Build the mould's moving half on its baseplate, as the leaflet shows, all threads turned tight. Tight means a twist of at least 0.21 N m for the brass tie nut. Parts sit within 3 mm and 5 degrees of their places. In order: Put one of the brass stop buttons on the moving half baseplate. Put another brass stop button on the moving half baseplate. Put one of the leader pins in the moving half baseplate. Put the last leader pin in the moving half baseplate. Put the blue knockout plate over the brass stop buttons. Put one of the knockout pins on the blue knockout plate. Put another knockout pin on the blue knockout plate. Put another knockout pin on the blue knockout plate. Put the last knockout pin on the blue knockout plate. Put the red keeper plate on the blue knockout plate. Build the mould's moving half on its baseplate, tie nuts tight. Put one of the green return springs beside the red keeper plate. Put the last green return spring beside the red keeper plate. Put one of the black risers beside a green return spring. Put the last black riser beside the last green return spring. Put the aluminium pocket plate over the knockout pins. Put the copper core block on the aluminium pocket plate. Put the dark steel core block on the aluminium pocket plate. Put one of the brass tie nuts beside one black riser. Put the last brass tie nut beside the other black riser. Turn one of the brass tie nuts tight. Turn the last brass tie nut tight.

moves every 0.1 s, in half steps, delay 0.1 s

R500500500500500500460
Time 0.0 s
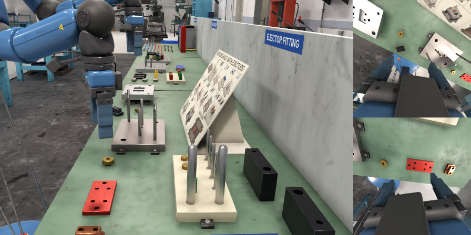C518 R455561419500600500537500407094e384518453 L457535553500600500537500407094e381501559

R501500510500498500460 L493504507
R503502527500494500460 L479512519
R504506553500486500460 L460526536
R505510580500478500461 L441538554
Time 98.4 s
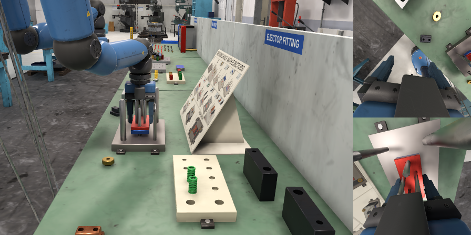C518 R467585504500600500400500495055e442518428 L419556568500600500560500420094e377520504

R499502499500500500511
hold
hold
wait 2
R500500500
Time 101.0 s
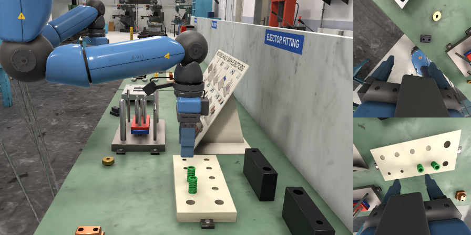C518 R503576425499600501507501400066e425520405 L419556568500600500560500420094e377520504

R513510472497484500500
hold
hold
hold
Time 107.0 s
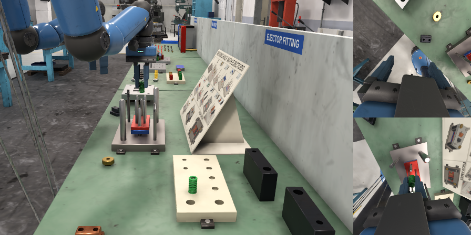C518 R467559515500600500600500502018e444514439 L419556568500600500560500420094e377520504

hold
hold
R500500500
hold
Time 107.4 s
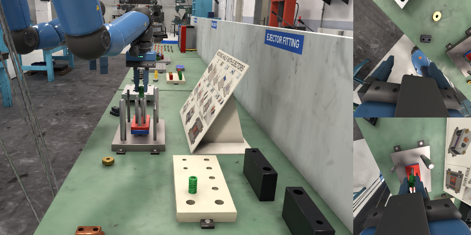C518 R466562516499600500600501504018e444514440 L419556568500600500560500420094e377520504

R500504500499500499500
R501512501
R500518503499500499500
R500522503
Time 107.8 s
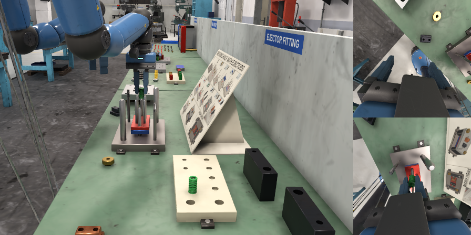C518 R467564516500600499600500504018e444514440 L419556568500600500560500420094e377520504

R500532500
R500546500
R500550500
R500546500
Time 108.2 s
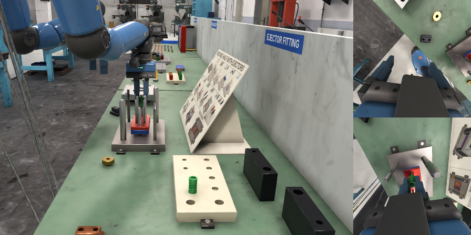C518 R466573517500600499600500504018e444514440 L419556568500600500560500420094e377520504

R500536500501500499500
R500524500
R499512499
R500504500
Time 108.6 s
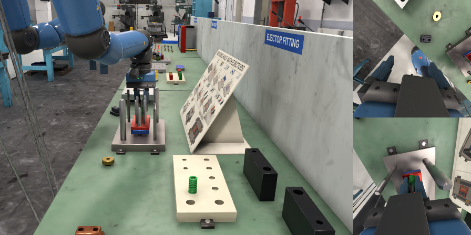C518 R467580517501600500600499504018e444514440 L419556568500600500560500420094e377520504

hold
hold
R500504500500500500518
hold
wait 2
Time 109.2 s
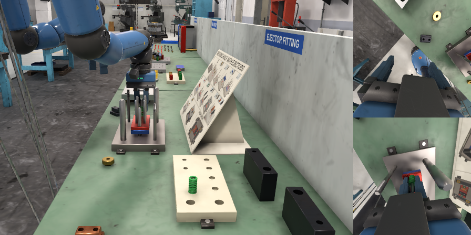C518 R467580517501600500600499504018e444514441 L419556568500600500560500420094e377520504

hold
hold
R499496499
R499480499
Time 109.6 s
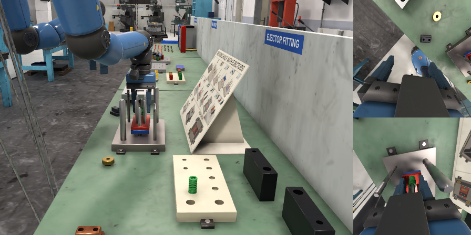C518 R467580517501600500600499504036e444514441 L419556568500600500560500420094e377520504

R500458497
R501428499
R502406496
R508406476
